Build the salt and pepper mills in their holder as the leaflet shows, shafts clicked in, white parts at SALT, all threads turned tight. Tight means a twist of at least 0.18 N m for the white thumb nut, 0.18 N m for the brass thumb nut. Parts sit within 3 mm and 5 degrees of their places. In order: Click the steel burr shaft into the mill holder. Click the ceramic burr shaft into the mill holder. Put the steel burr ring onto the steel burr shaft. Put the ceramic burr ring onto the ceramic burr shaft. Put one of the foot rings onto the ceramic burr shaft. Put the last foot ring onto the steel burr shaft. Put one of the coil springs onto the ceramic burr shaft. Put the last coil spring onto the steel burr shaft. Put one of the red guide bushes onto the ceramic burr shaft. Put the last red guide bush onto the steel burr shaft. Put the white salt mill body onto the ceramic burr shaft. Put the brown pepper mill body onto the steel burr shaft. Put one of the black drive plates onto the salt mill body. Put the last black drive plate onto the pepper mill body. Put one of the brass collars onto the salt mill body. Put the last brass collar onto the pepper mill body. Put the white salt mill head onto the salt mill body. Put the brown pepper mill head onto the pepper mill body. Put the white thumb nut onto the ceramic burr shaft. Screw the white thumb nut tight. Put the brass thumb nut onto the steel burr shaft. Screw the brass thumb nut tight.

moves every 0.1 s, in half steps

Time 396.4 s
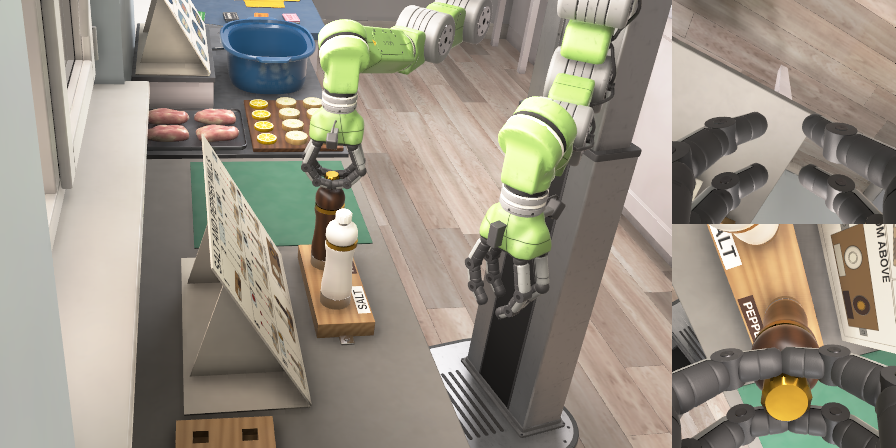C531 R512672570500600500400500510000t518494630i518504631m482507629r482497630e553620635 L572664481501600500561500420021t518518647i518482647m482482646r482518647e600627548

R501508504500546500500
R501502503498588499500t500507496
R501500503500610500500
R501500503500616500500
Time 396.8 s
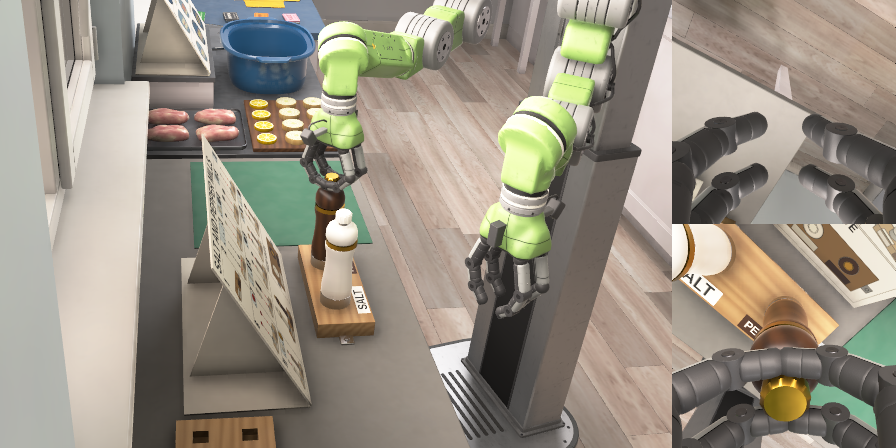C531 R512672570500600500419500558000t518494630i518503630m482507629r482497630e553623635 L572664481500600500560500420021t518518647i518482647m482482646r482518647e600627548

R501500503500616500500
R501500503500614500500
R501500503500614500500
R501500503500614500500
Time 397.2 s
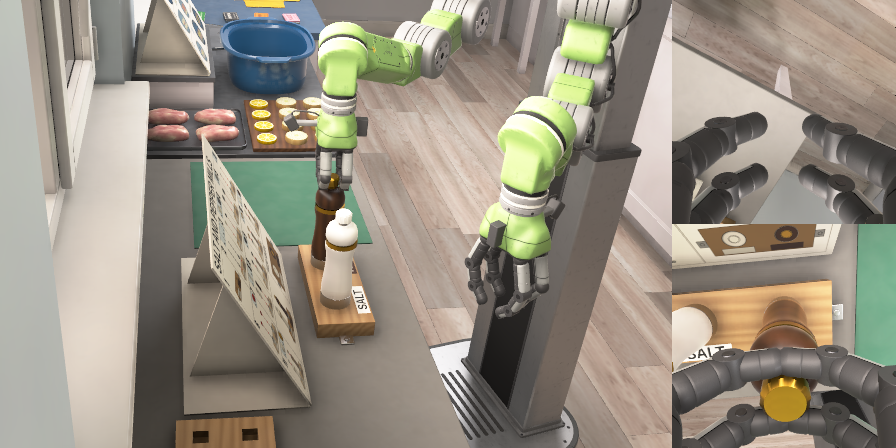C531 R512672570500600500500500600000t518494630i518503630m482507629r482497630e553628634 L572664481501600500560500420021t518518647i518482647m482482646r482518647e600627548

R501500503500616500500
R501500503500616500500
R501500503500616500500
R501500503500614500500
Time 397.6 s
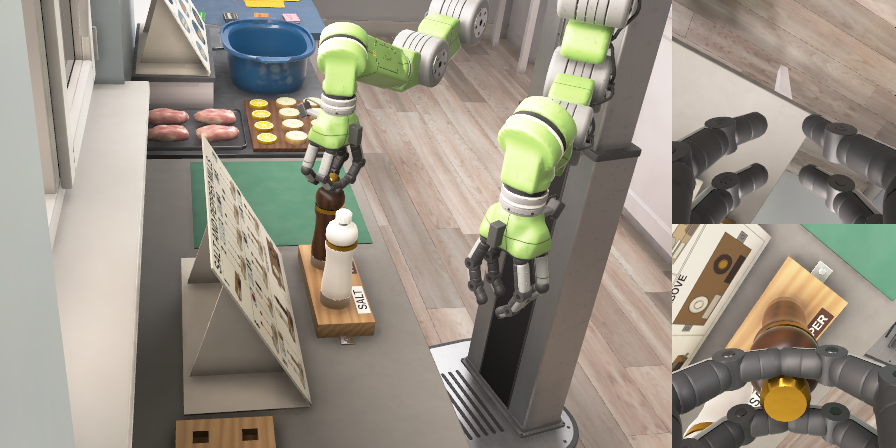C531 R512672570500600500575500566000t518494630i518503630m482507629r482497630e552632633 L572664481500600500560500420021t518518647i518482647m482482646r482518647e600627548

R501500503500614500500e496508494
R501500503500614500500e499500497
R501500503500616500500
R502500501500614500500e499498497 Le499502497
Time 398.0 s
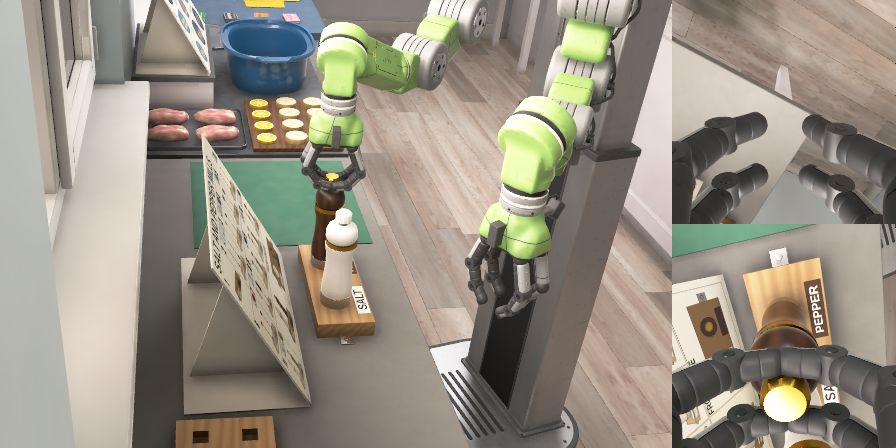C531 R512672570500600500599500489000t518494630i518503630m482507629r482497630e552633633 L572664481501600500560500420021t518518647i518482647m482482646r482518647e600627548

R502500501500614500500e498496499
R501500503500616500500e498498499
R502500501500616500500e496502499
R502500501500614500500e496502499
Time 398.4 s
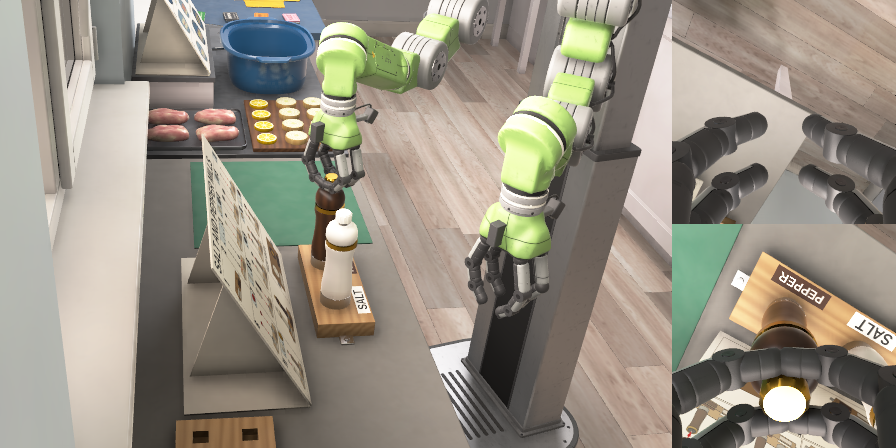C531 R512672570500600501558500419000t518494630i518503630m482507629r482497630e552633632 L572664481500600500560500420021t518518647i518482647m482482646r482518647e600628547

R501500503498616499500e498504499
R501500503498616499500e498502499
R502500501500616500500e498500499
R502500501500614500500e499500497
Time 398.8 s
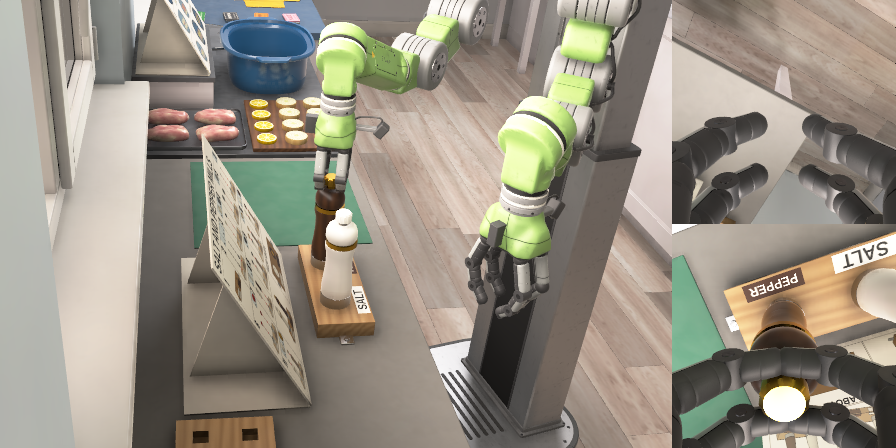C531 R512672570500600500488500401000t518494630i518503630m482507629r482497630e552633633 L572664481501600500560500420021t518518647i518482647m482482646r482518647e600628547

R501500503500614500500e498502499
R501500503500614500500e496502499
R500500500500616500500
R501500503500608500500
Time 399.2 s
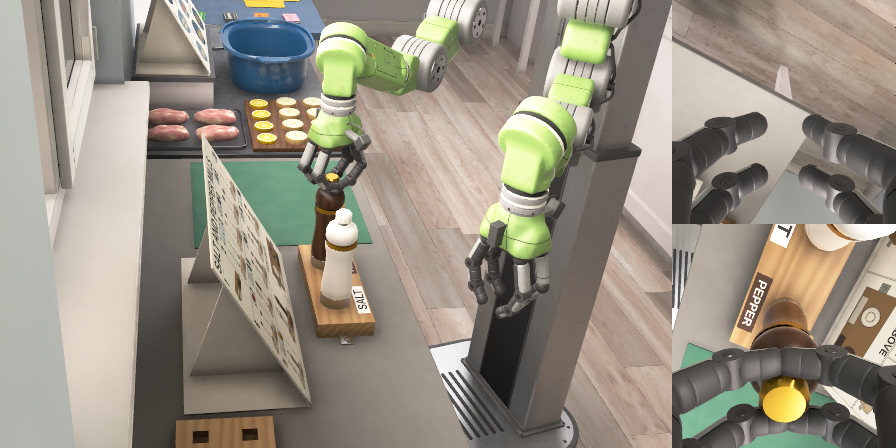C531 R512673570500600500413500451000t518494630i518503630m482507629r482497630e551634632 L572664481500600500560500420021t518518647i518482647m482482646r482518647e600628547

R501500503500568500500
R499500502500526500500
hold
R501500503
Ri500489492
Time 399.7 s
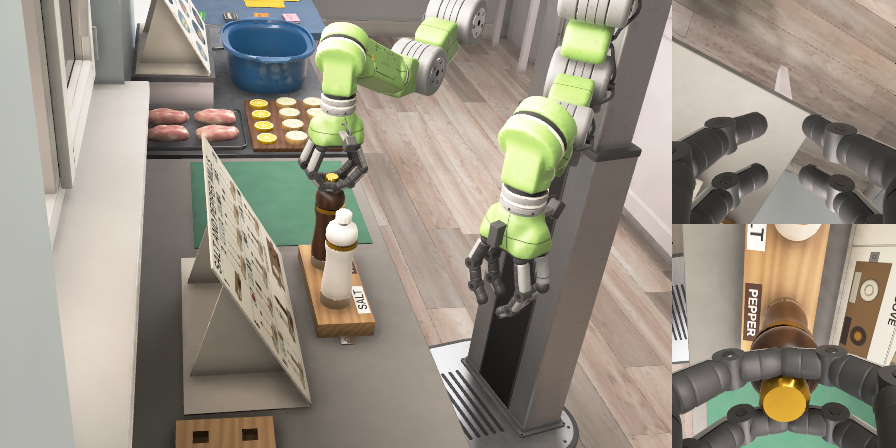C531 R512673570500600500405500470000t518494630i518503630m482507629r482497630e551636632 L572664481500600500560500420021t518518647i518482647m482482646r482518647e600628547

Rt500504497i500494495m500494496r500506496
R499500502500490500500t500497499i500504498m500501499r500496499
R501500503500450500500t500492501i500510500m500507501r500490501
R501500503500408500500i500511501r500489501
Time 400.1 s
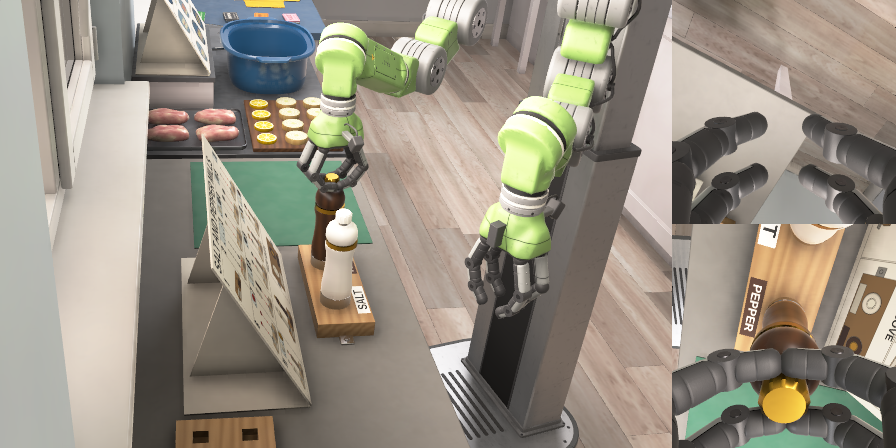C531 R512673570500600500415500448002t518490630i518508629m482509629r482492629e551635632 L572664481501600500560500420021t518518647i518482647m482482646r482518647e600628547

R501498503500386500500t500493502i500510502m500508502r500490502
R501498503500382500500m500504501
R501498503500380500500t500499500i500502500m500501501r500498500
R501498503500380500500
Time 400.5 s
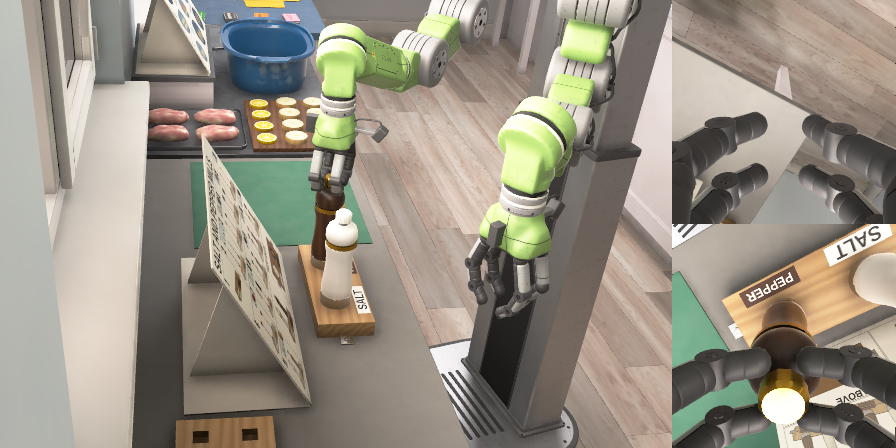C531 R512673570500600501485501401013t518486631i518515631m482514631r482485631e552632633 L572664481501600500560500420021t518518647i518482647m482482646r482518647e600628548

R501498503500382500500i500499500r500501500
R501500503500382500500
R501498503498380499500
R501498503498380499500
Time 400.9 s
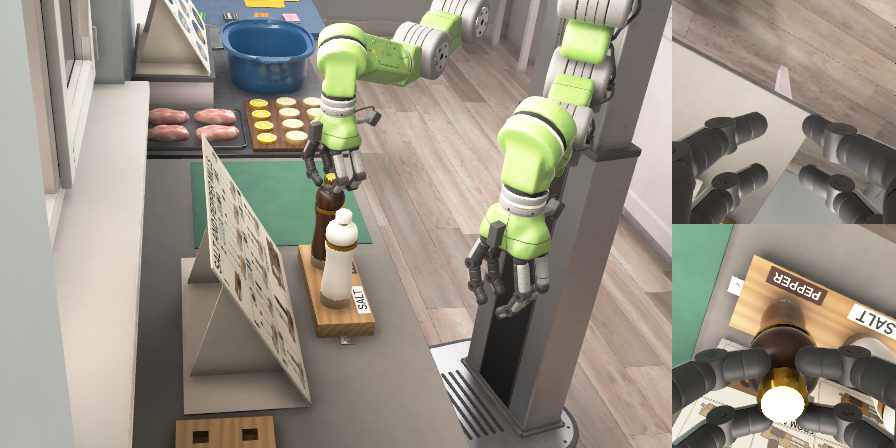C531 R512673570500600500557500418013t518486631i518514631m482514631r482486631e552628634 L572664481501600500560500420021t518518647i518482647m482482646r482518647e600628548

R501498503500382500500
R501498503500380500500
R501498503500380500500
R501500503499380502500
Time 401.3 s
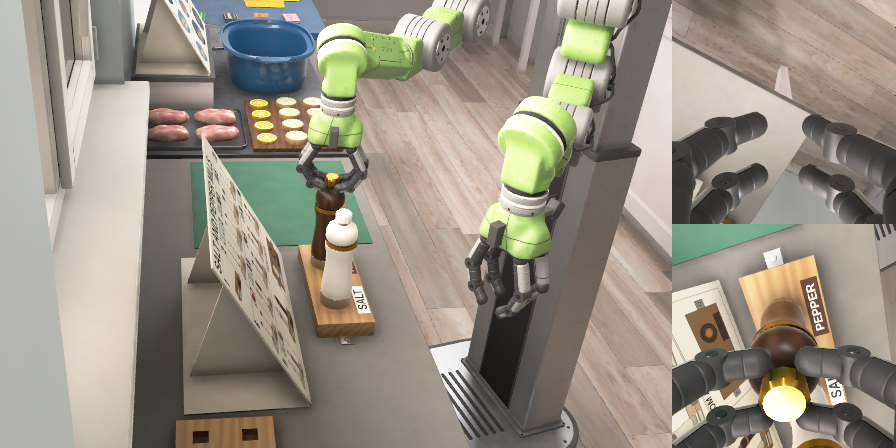C531 R512673570500600501600500492012t518486631i518514631m482514631r482486631e553624634 L572664481501600500560500420021t518518647i518482647m482482646r482518647e600628548

R501498503500380500500
R501498503500382500500
R501498503498382499500
R501500503500380500500
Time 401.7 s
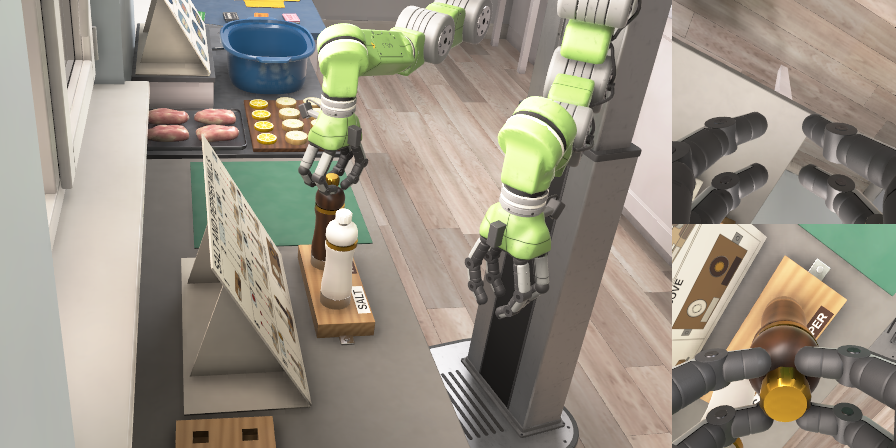C531 R512673570500600500562500578012t518486631i518514631m482514631r482486631e553620635 L572664481501600500560500420021t518518647i518482647m482482646r482518647e600628548

R501498503500380500500
R501498503500380500500
R501498504498382499500
R501498504498382499500e501494503
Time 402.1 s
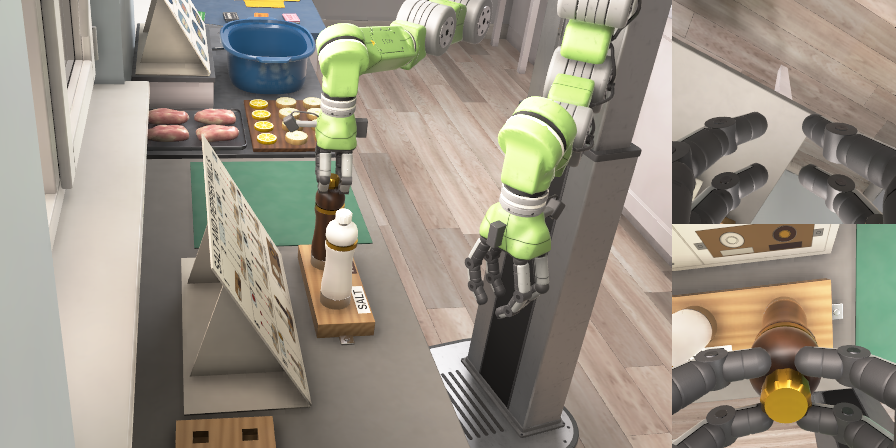C531 R512673570500600500480500598012t518486631i518514631m482514631r482486631e553616635 L572664481501600500560500420021t518518647i518482647m482482646r482518647e600628548

R501498503500380500500
R501498503499380502500e501500498
R501498503498380499500
R503500503500390500500
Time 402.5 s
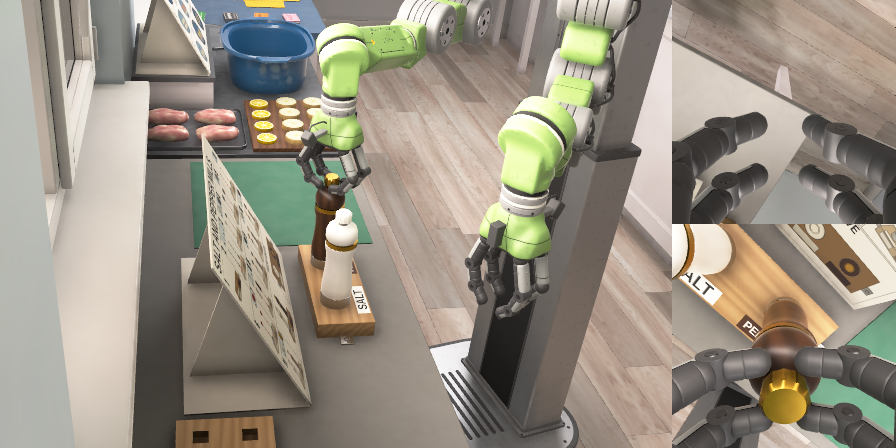C531 R512673570500600500418500557012t518486631i518514631m482514631r482486631e554616636 L572664481500600500561500420021t518518647i518482647m482482646r482518647e600628547

R501498503500430500500
R501500503500472500500
hold
hold
Rt500503500i500497500m500497500r500503500
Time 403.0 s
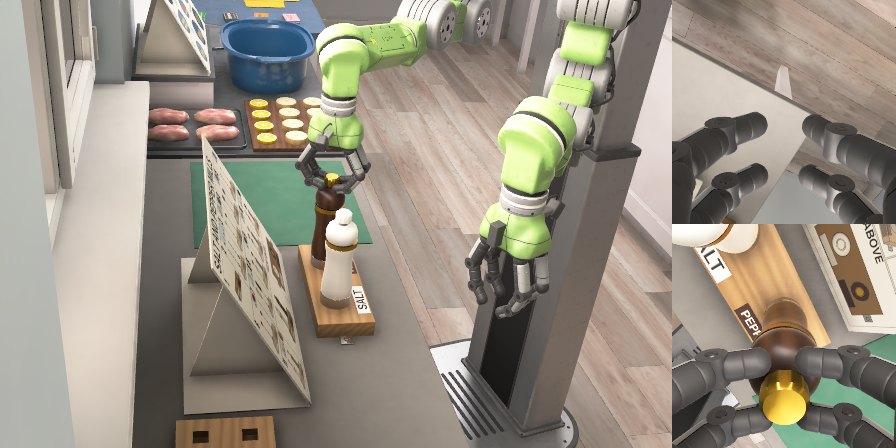C531 R512673570500600500404500528012t518486631i518514631m482514631r482486631e554614636 L572664481501600500560500420021t518518647i518482647m482482646r482518647e600628547

Rt500505500i500495500m500495500r500505500
R501498503500502500500i500495500m500494500r500505500
Rt500504500i500495500m500494500r500505500
Rt500504500i500495500m500494500r500505500
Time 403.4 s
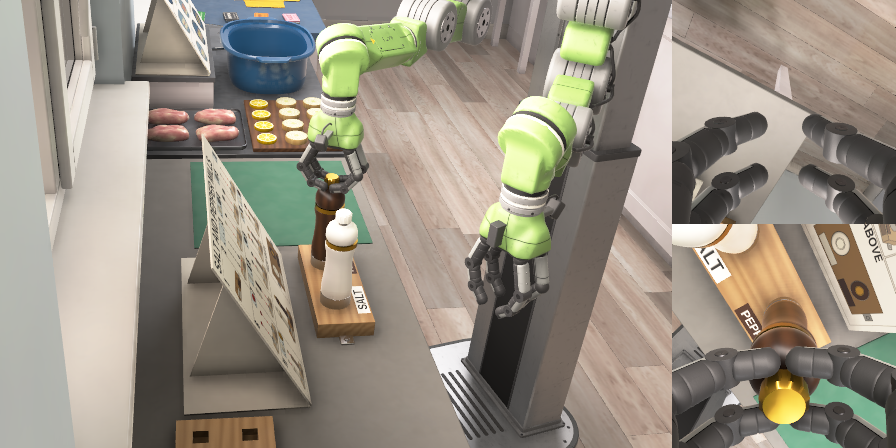C531 R512673570500600500404500529001t518491631i518509631m482509632r482491631e554614636 L572664481501600500560500420021t518518647i518482647m482482646r482518647e600628547

R501498503500508500500i500495500m500495499r500500499
R501500503500546500500t500504500i500499500
R501500503500590500500t500501498i500497497m500495496r500504497
R501500503500612500500t500503496i500492494m500491493r500510495
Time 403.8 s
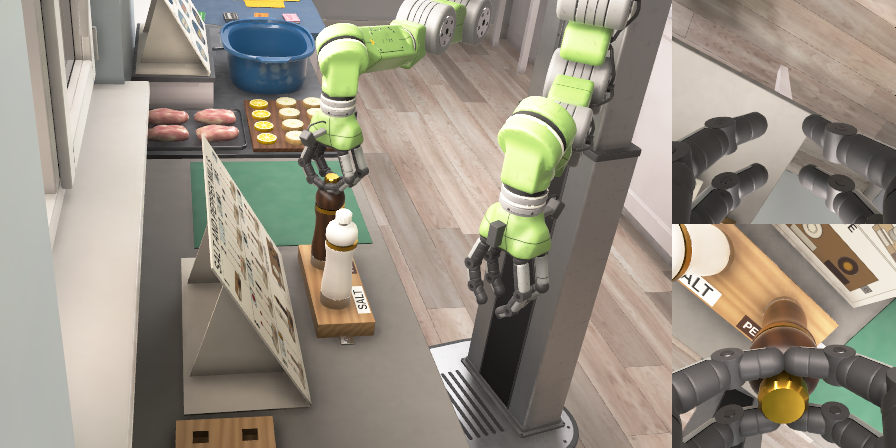C531 R512673570500600500419500559000t518493631i518507631m482507632r482491631e553616635 L572664481501600500560500420021t518518647i518482647m482482646r482518647e600628547

R501498503499616502500t500506495i500488492m500487491r500514493
R501498503499618502500i500488493m500487492r500513493
R502498501500618500500t500507496
R501496503500616500500
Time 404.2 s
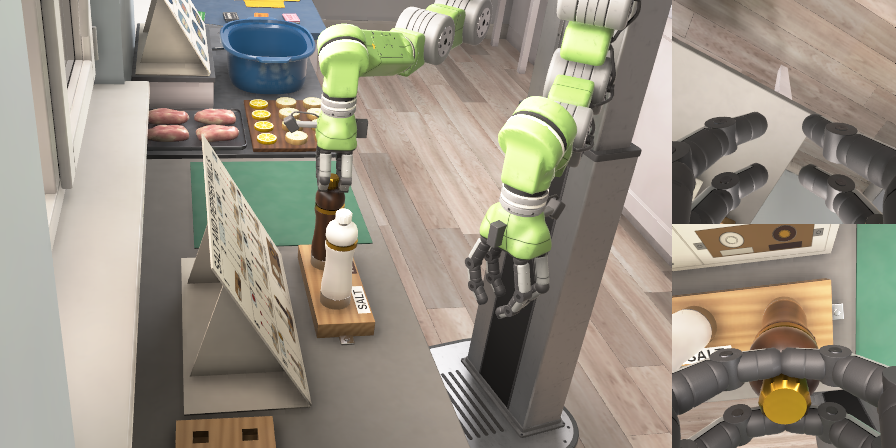C531 R512673570500600500501500600000t518493630i518505630m482505630r482495629e553621635 L572664481500600500560500420021t518518647i518482647m482482646r482518647e600628547

R501498503500616500500i500489493m500488493
R501498503500618500500t500507496
R501496503500618500500r500511493
R501498503500618500500
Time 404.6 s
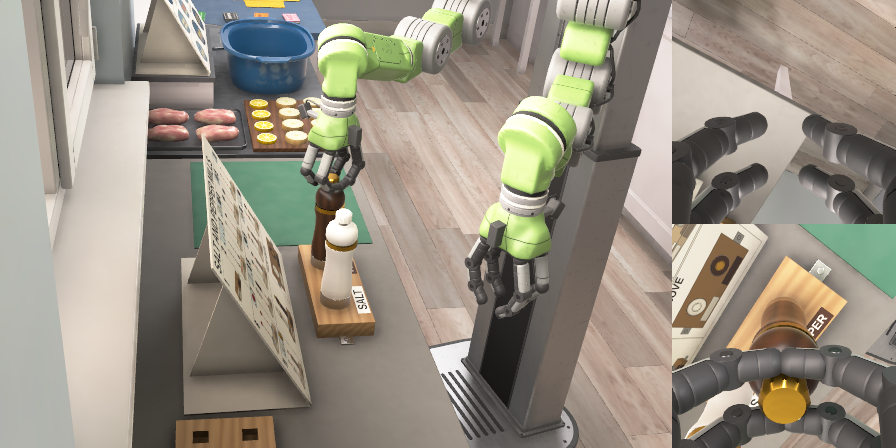C531 R512673570500600500577500564000t519493630i518505630m482505630r482495630e553625634 L572664481501600500560500420021t518518647i518482647m482482646r482518647e600628548

R501498503500618500500
R501498503500618500500
R501498503500618500500
R501498503500616500500
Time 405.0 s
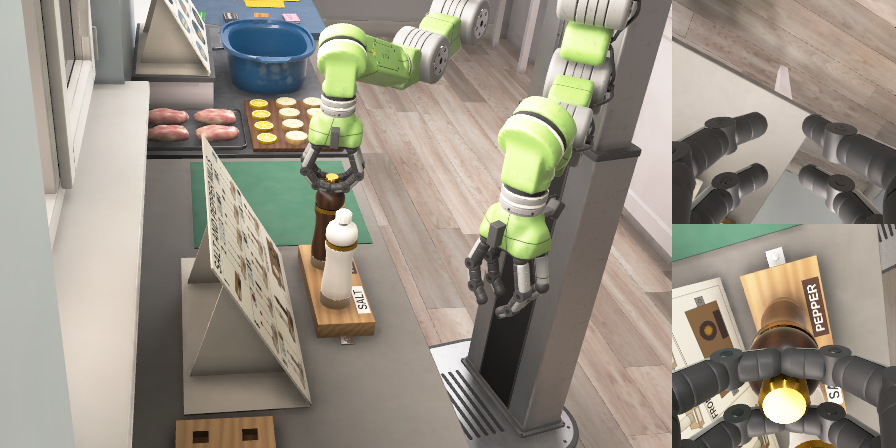C531 R512673570500600500599500484000t519493630i518505630m482505630r482495630e552630634 L572664481501600500560500420021t518518647i518482647m482482646r482518647e600628548

R501498503500616500500
R502498501500618500500
R502498501500618500500e498504495
R501498503500618500500
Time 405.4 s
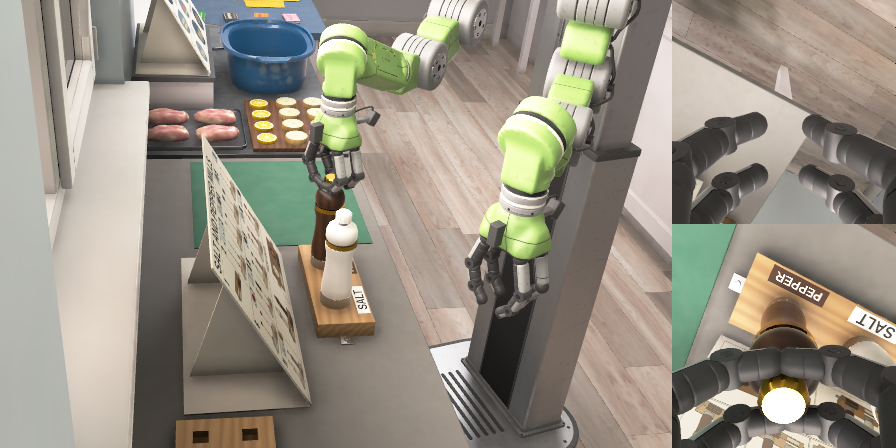C531 R512673570500600500552500415000t519493630i518504630m482505630r482495630e552633633 L572664481501600500560500420021t518518647i518482647m482482646r482518647e600628548

R501498503500616500500e495502496
R501498503500616500500i500489493e495500496
R501498503500618500500e496496499
R501498503500618500500e496498499
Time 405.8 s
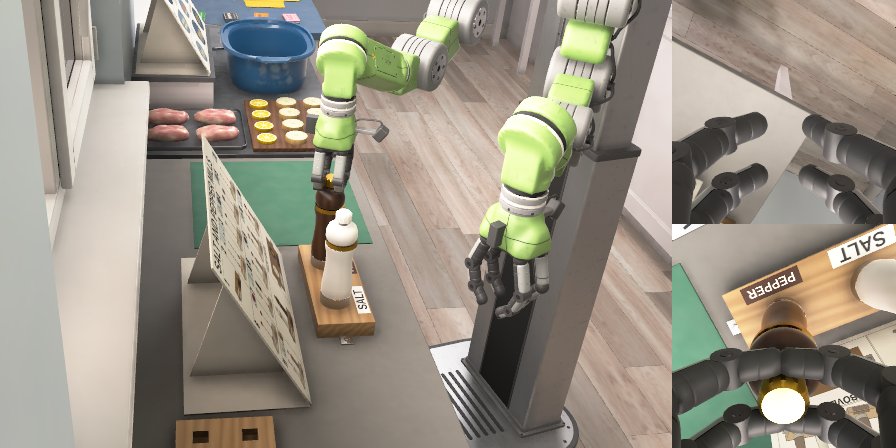C531 R512673570500600500470500405000t519493630i518504630m482505630r482495630e552633632 L572664481501600500560500420021t518518647i518482647m482482646r482518647e600628548

R501498503498618499500e496500499
R501498503498618499500e498500499
R501498503500618500500
R501498503500618500500
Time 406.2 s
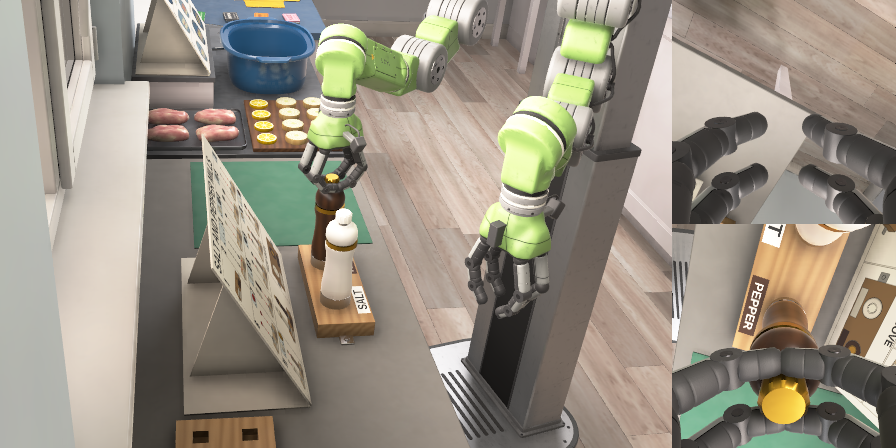C531 R512673570501600500413500451000t519493630i518504630m482505630r482495630e551634632 L572664481501600500560500420021t518518647i518482647m482482646r482518647e600628548

R502498501499610502500
R501498503500568500500m500488492
R501496503500526500500
hold
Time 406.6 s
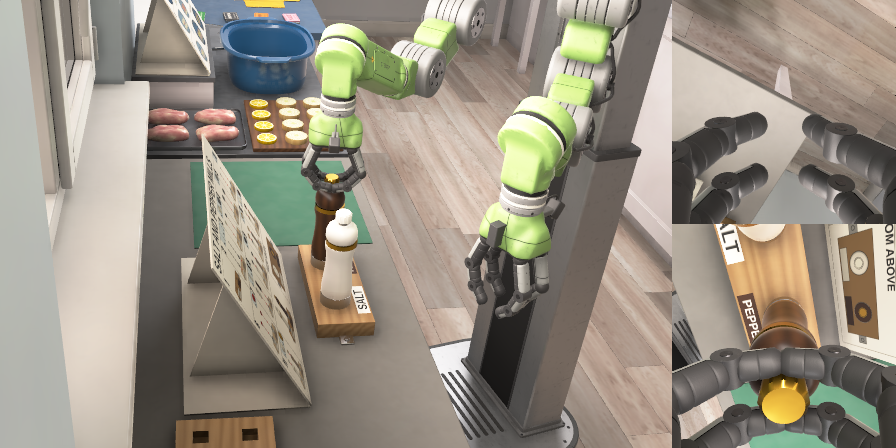C531 R512673570500600500400500501000t519493630i518504630m482505630r482495630e551637632 L572664481501600500560500420021t518518647i518482647m482482646r482518647e600628548

Rt500505497i500492495m500491495r500508495
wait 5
Rt500504497i500494496m500493495r500506496
R501496503500492500500t500500499i500500498m500500498r500500498
R501496503500452500500t500495500i500507500m500507500r500493500
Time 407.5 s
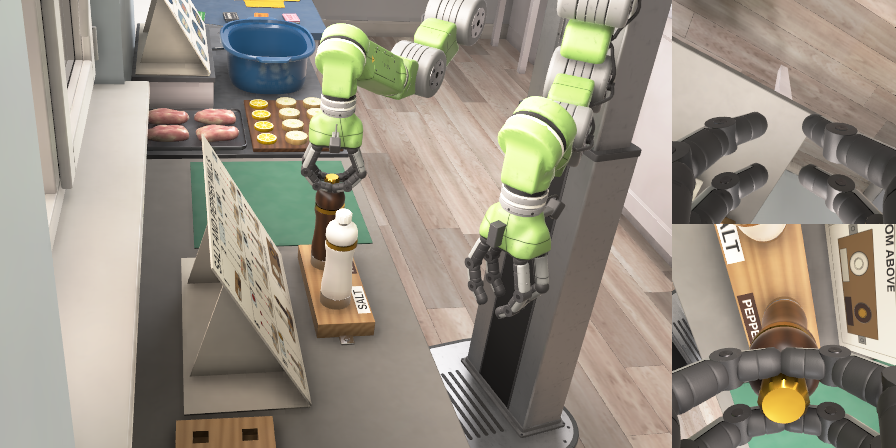C531 R512673570500600500400500499000t519493630i518505630m482504630r482495630e551636632 L572664481501600500560500420021t518518647i518482647m482482646r482518647e600628548

R501496503500410500500t500493501i500509501m500510501r500491501
R501496503500388500500i500509501m500510501r500491501
R501500503500384500500m500507501r500494501
R501500503500384500500i500502500m500502500r500498500
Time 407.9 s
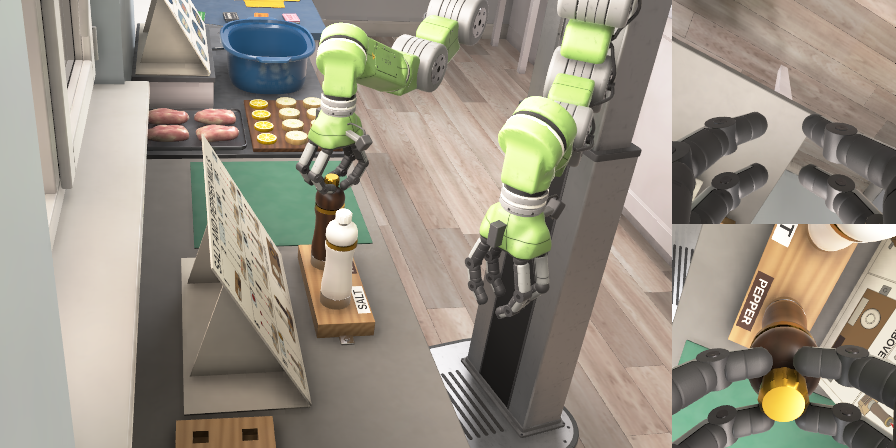C531 R512673570500600500427500432012t519486631i518514631m482514631r482486631e552633633 L572664481500600500560500420021t518518647i518482647m482482646r482518647e600628548

R501498503500384500500
R501500503500382500500r500501500
R501498503500382500500
R501498504500384500500
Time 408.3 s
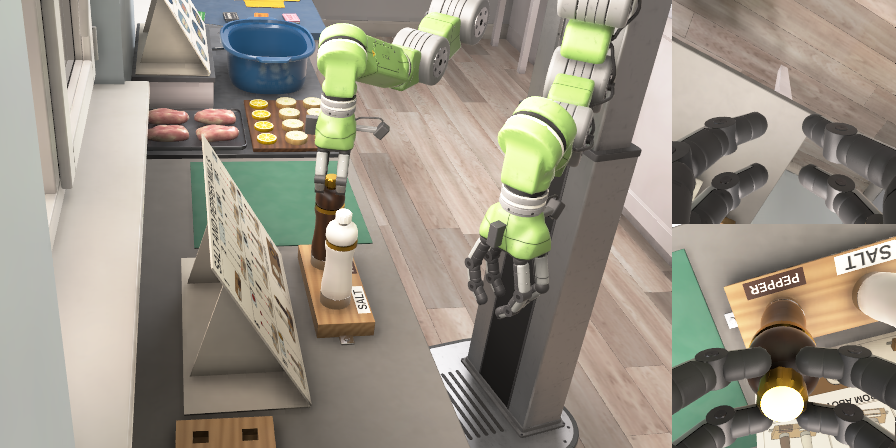C531 R512673570500600500504500400013t519486631i518515631m482515631r482486631e552630633 L572664481501600500560500420021t518518647i518482647m482482646r482518647e600628548

R501498503500384500500
R501500503500384500500
R501500503500384500500
R501498503500382500500
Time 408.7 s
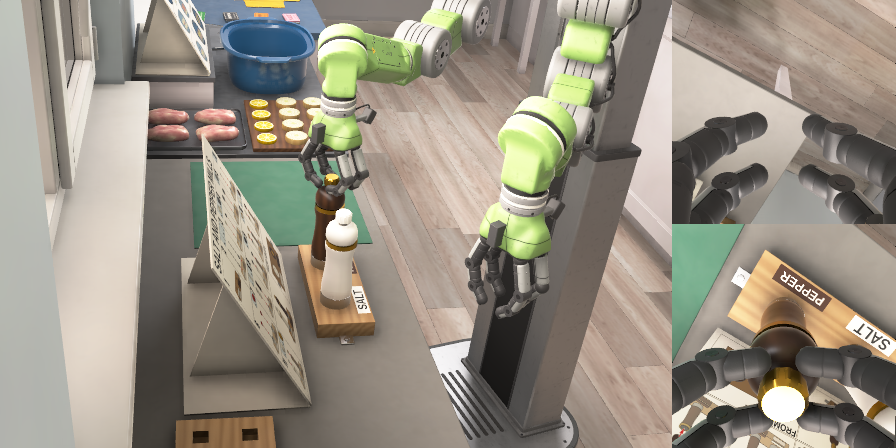C531 R512673570500600500577500437013t519486631i518515631m482515631r482486631e553627634 L572664481501600500560500420021t518518647i518482647m482482646r482518647e600628548

R501498503500384500500
R501498503500384500500
R501498503500382500500
R501498503500384500500
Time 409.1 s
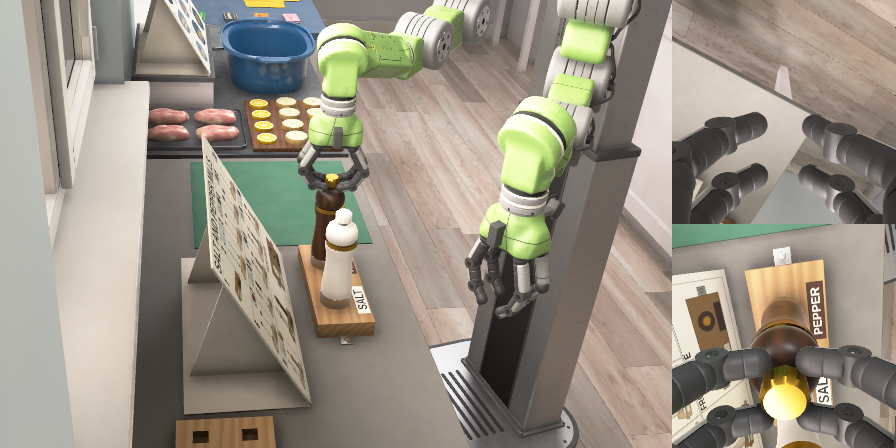C531 R512673570500600500599500517013t519486631i518514631m482515631r482486631e553623635 L572664481501600500560500420021t518518647i518482647m482482646r482518647e600628548

R501498503500384500500
R501498503500384500500
R501498503500382500500
R502498505500384500500
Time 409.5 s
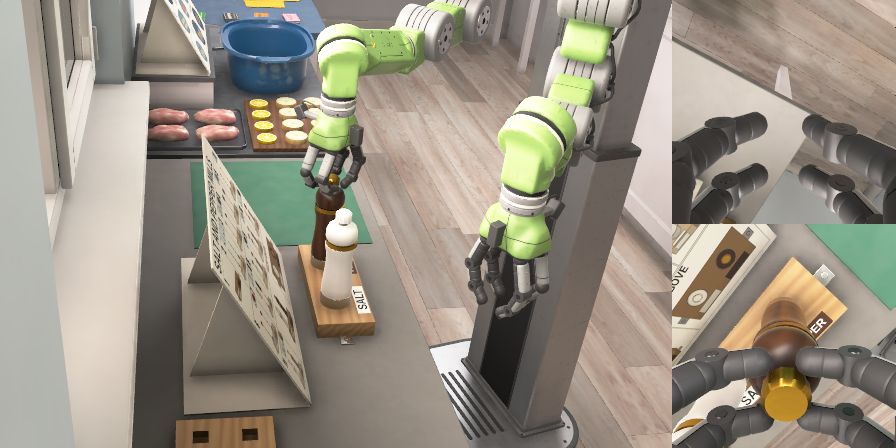C531 R512673570500600501552499585013t519486631i518514631m482515631r482486631e553619635 L572664481501600500560500420021t518518647i518482647m482482646r482518647e600628548

R501498504498384499500
R501500503498384499500
R501500503499382502500e500496500
R503498503500382500500
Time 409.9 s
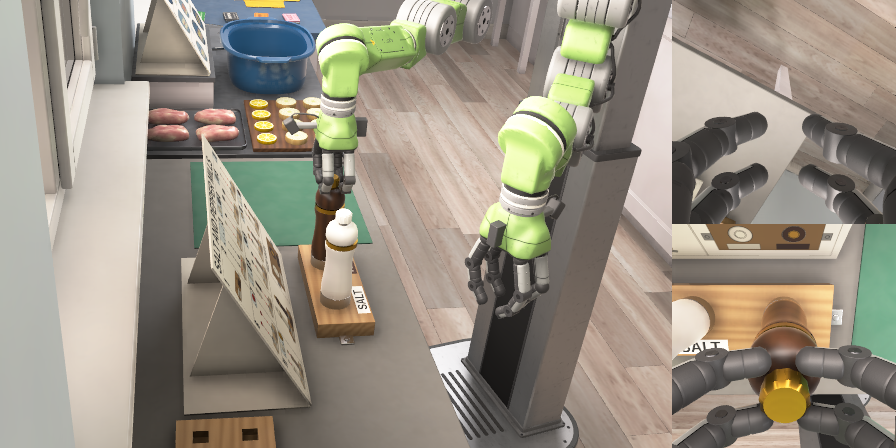C531 R512673570500600500470500595013t519486631i518514631m482515631r482486631e554616636 L572664481501600500560500420021t518518647i518482647m482482646r482518647e600628548

R501498503500382500500e498504499 Le499498497
R499498502498384499500
R501500503500392500500
R501498503500430500500
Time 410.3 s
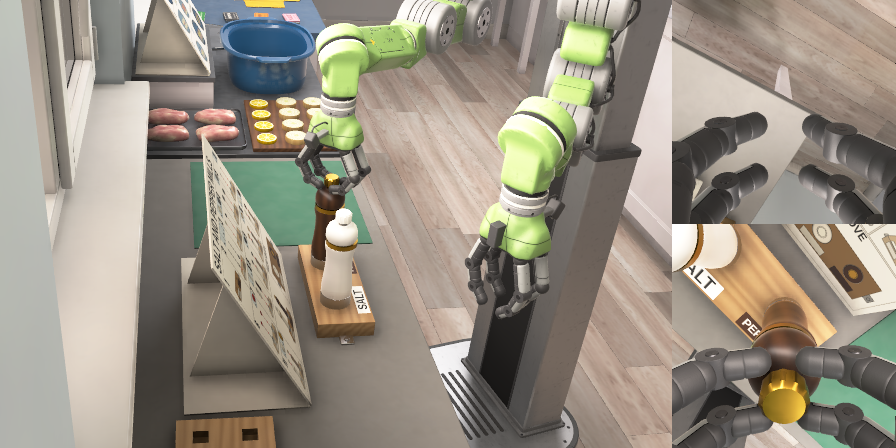C531 R512673570500600500413500550013t519486631i518514631m482515631r482486631e554615636 L572664481501600500561500420021t518518647i518482647m482482646r482518647e600628548

hold
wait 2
R501498504500500500500
Rt500503500i500497500m500497500r500503500
Rt500505500i500495500m500495500r500505500
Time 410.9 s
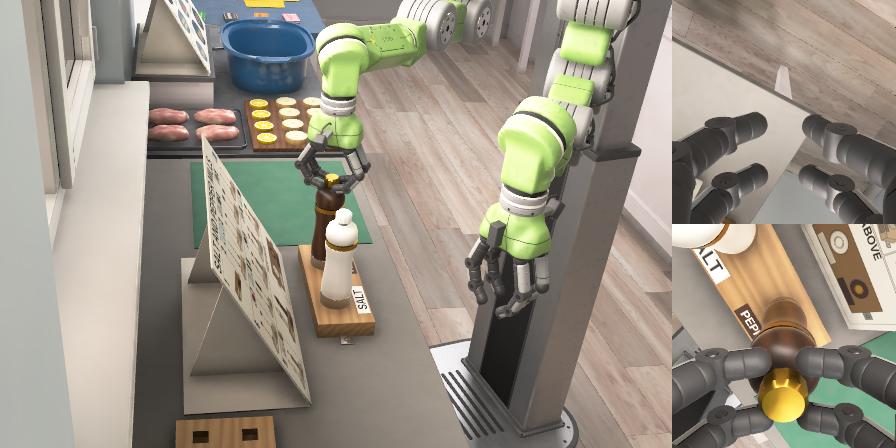C531 R512673570500600500405500530012t519486631i518514631m482514631r482486631e554614636 L572664481501600500560500420021t518518647i518482647m482482646r482518647e600628548

Ri500495500m500495500r500505500
R501498503500502500500t500504500i500495500m500495500r500505500
Rt500504500i500495500m500495500r500505500
Ri500495500m500494500r500505500
